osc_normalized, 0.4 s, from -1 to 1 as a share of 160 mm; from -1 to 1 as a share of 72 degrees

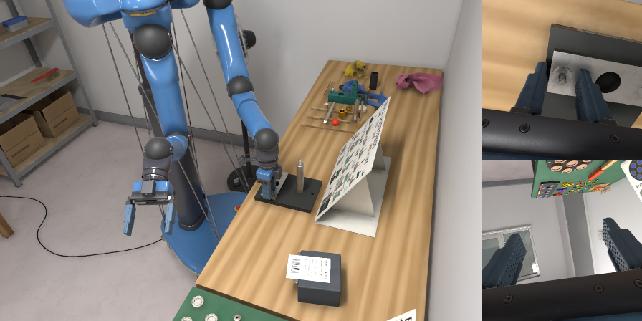R 279 -656 1039, 31 -85 -42, 94 34 0, 94. L 425 -218 820, -1 1 -100, 0 100 1, 36. Base. Camera 802 -1102 1717, -37 70 -61, 91 40 -10

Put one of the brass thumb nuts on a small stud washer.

[0.000, 0.000, 0.000, 0.000, 0.000, 0.000, -1.00, 0.011, 0.055, 0.172, 0.000, 0.000, 0.000, 0.22, 0.000, 0.000, 0.000]
